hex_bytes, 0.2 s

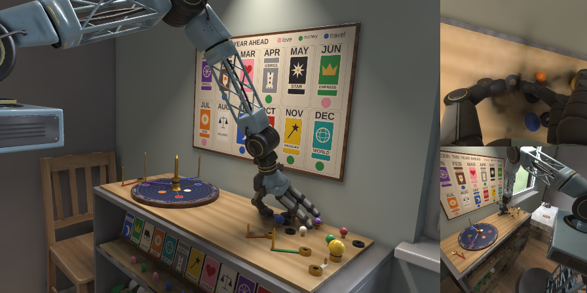R 212 402 1043, 28 93 23, 81 -10 -57, 24, tips 0 -26 157, 30 123 159, 0 21 160, -30 122 159. Camera 1301, 1 16 99, 100 -5 0

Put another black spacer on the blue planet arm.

81880A7C2800800800F088008008008007D98198008008008007CD81E
